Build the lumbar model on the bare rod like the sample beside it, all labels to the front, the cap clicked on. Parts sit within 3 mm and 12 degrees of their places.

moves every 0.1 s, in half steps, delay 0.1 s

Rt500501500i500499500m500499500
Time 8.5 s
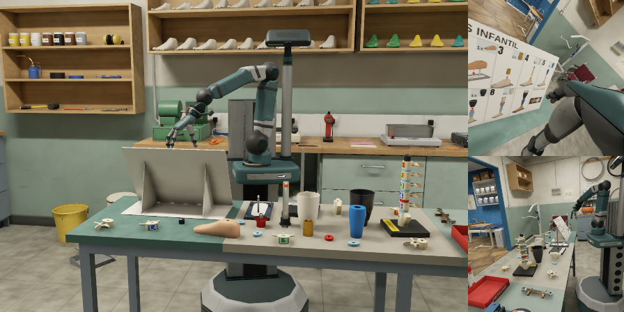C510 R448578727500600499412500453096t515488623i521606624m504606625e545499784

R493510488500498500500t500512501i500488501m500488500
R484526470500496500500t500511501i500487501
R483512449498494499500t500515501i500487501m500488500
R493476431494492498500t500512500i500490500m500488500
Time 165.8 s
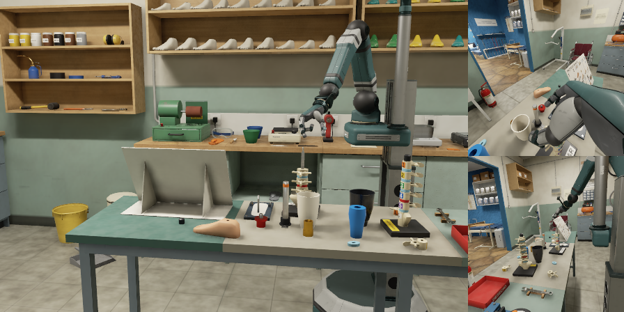C510 R582561667515576437402505483038t515510624i515583626m506544574e639457754

R542568406516466511500
R540566410516468511500
R532558424512474510500
R525544443508480509500
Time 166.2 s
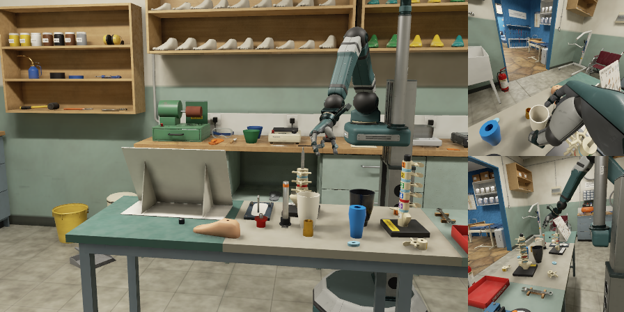C510 R589574650522584450407502463038t515510624i515583626m506544574e635464741

R515522471
R507508491
hold
R500500500
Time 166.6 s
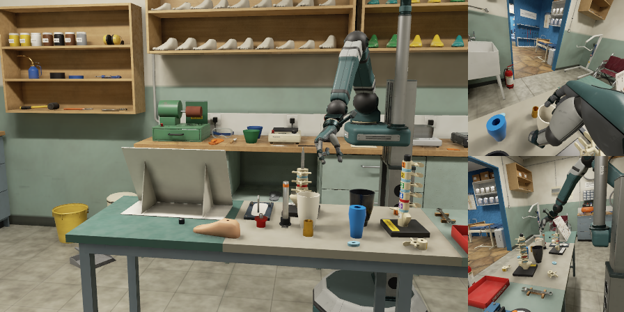C510 R592578645523586453410500457038t515510624i515583626m506544574e634469735

hold
B505500503
B513500507
R498500501500500500500 B523500513
B532500517
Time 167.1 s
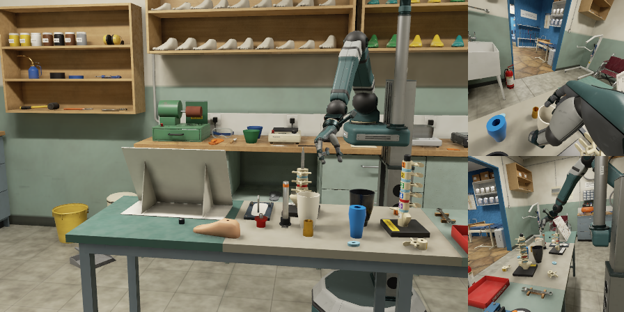C510 R591578644523585453410500456038t515510624i515583626m506544574e632469735

B540501522
R501500498 B547501527
B553501529
B559502532
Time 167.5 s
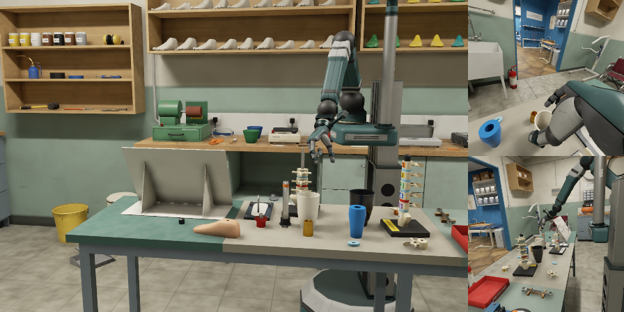C510 R583578641526585455413500450038t515510624i515583626m506544574e618469734

B563502536
B567502536
B568502536
B569503538
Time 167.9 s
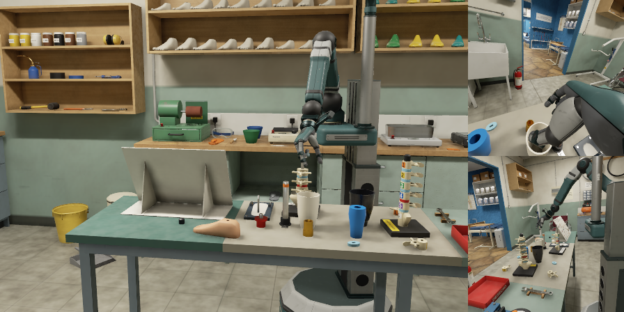C510 R571578635530585458419500442038t515510624i515583626m506544574e596469732

R502500501 B568503538
B566502535
B563502532
B558502532
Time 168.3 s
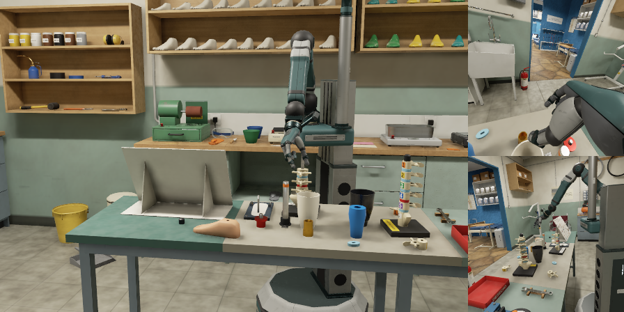C510 R559578628535585462426500433038t515510624i515583626m506544574e573469726

B553502529
B546501524
B538501520
B530501516
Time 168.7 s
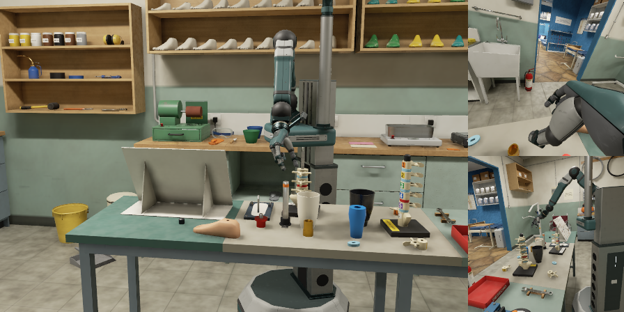C510 R548578620539585465433500426038t515510624i515583626m506544574e551469719

R502500501 B521501511
B512501506
hold
hold
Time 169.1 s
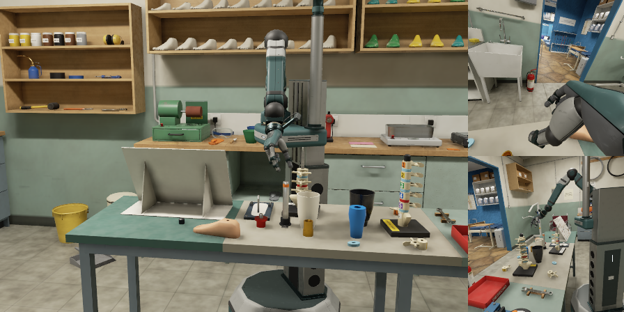C510 R545578617540585466435500424038t515510624i515583626m506544574e547469717

hold
hold
hold
R515518484500496500500t500505500i500496500 B500500500
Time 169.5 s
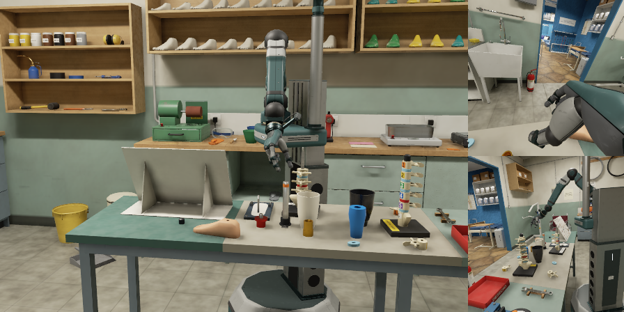C510 R545578617540585466435500424038t515510624i515583626m506544574e547469717

R535540464500494500500
R551560446500490500500t500505500i500496500
R558572435500488500500t500501500
R563576431500488500500t500507499i500492499m500500499
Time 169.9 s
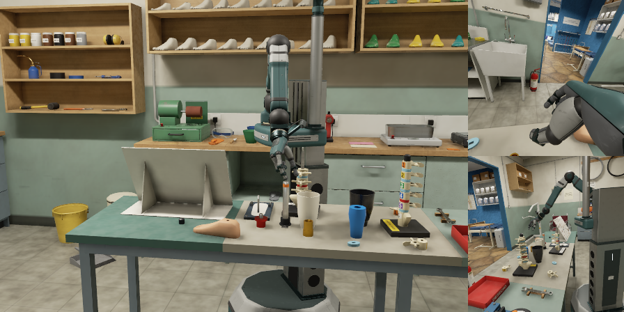C510 R552586610541586469439500421032t515515624i515580626m506544574e549476709

R566578429498490499500t500502500i500496500m500500501
R569580434498490499500t501510499i501490499m500500498
R573582442498488499500t500498500i500502500m500500501
R579582456498488499500
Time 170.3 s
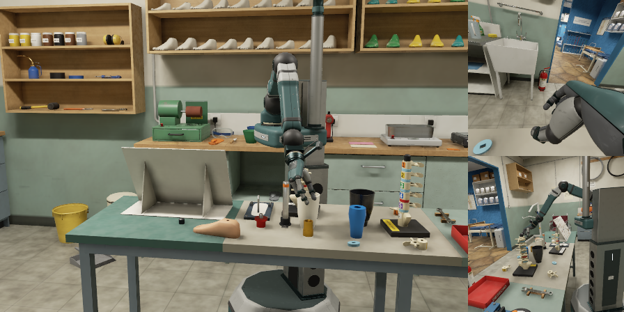C510 R566603595544586472446501416024t515519624i515574625m506543574e555495696

R587582473498488499500
R591580493498486499500
R589574509500486500500
R573558515500488500500
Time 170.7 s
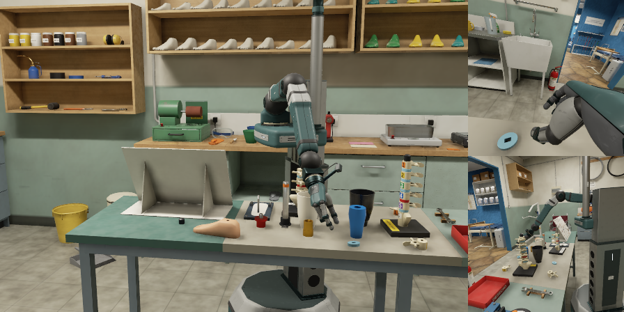C510 R585621589546586477454500411028t515517624i515576625m506544574e563514689

R552542513498492499500
R529522508498496499500
hold
hold
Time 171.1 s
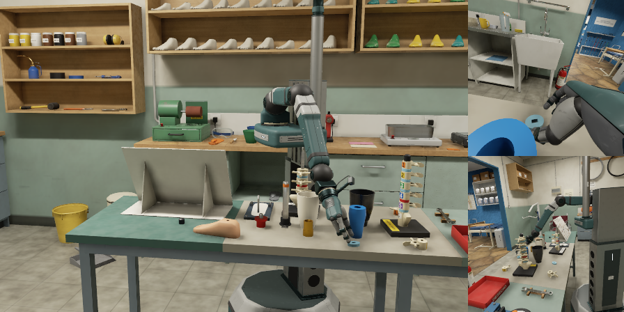C510 R597631591548585479460500408028t515517624i515576625m506544574e569523688

hold
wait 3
R509510496500498500500
R516522494
R514524496
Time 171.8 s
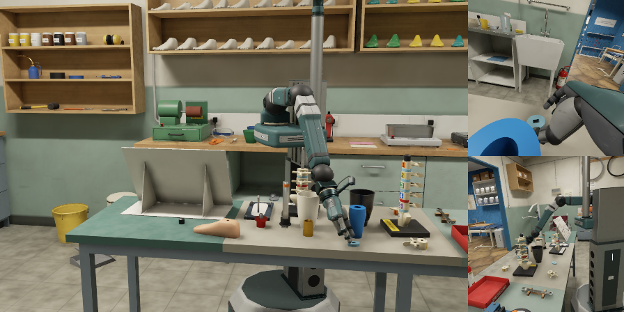C510 R598631591548585479461500408028t515517624i515576625m506544574e569524688

R504516499
R499508502
hold
hold
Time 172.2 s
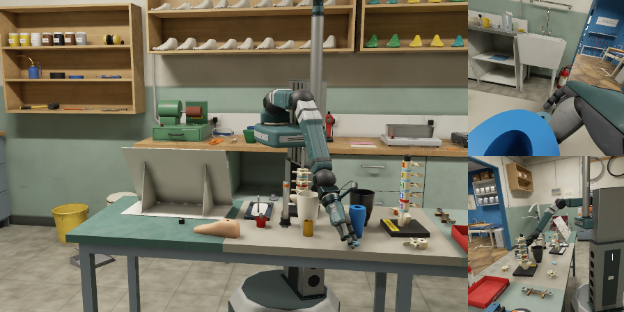C510 R599635591548585480461500408028t516517624i515576625m506544574e570528688

Rt500505500i500496500
hold
Ri500496500
Rt499504500i500496500
Ri500496500
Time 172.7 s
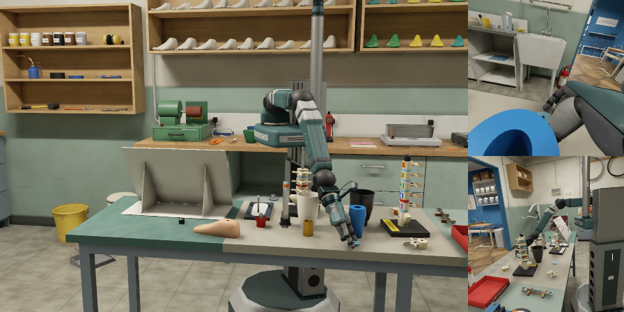C510 R599635590548585480461500408022t516521624i515573625m506544574e570528688

Rt499503500i500496500
Rt499503500i500496500
Rt499503500i500496500
Rt499504500i499496500
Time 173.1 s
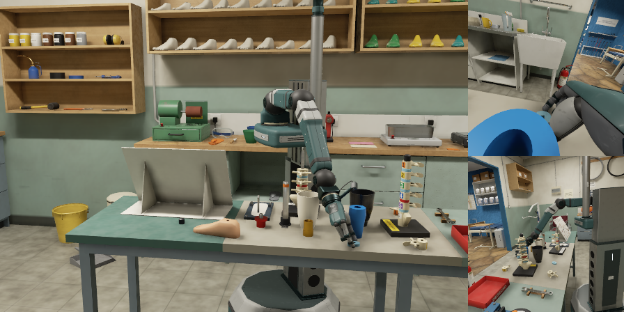C510 R599635591548585480461500408018t516523624i516570625m506544574e570528688

Rt499499500i499495500
Rt499501500i500498500
Rt500505499i501494498m500500498
Rt500510498i501492497m500500497
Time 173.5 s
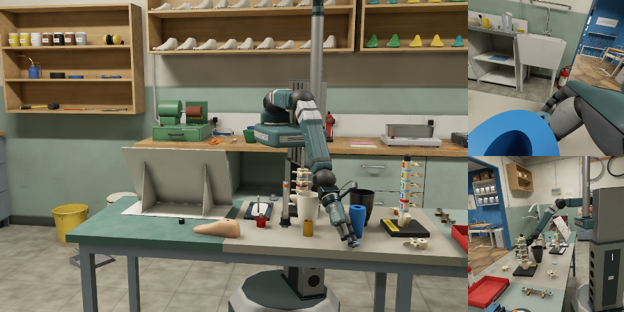C510 R599635590548585480461500408018t516523624i515568626m506544574e570528688

Ri501493498
Rt500510498i501493498m500500497
Ri501493499m500500497
Rm500500497
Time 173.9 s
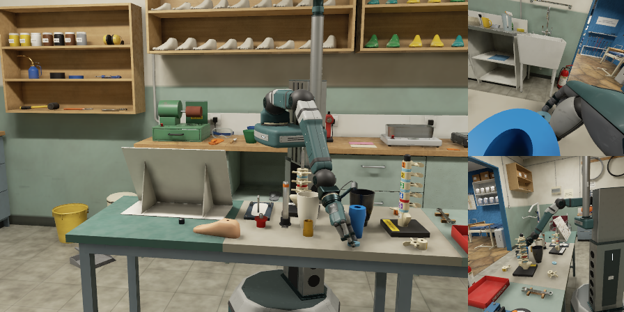C510 R599635591548585480461500408016t516524624i516566625m506544571e570528688

R498498499t499508499i500494499m500500497
R498480499t499506499i500495499m500500497
R495456503t499504499i500496499m500500497
R471438515500504500500t500503499i500497499
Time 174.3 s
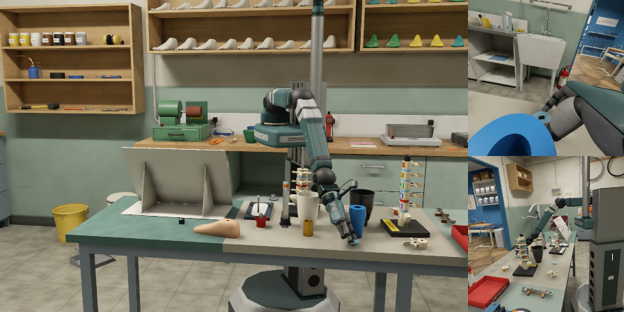C510 R599632591548585480461500408016t515524624i515567625m506544567e570526688

R444430528500508500500m500501500
R426432539500510500500m500500501
R416436547500512500500t500503500i501498500m500500502
R412438548502514501500
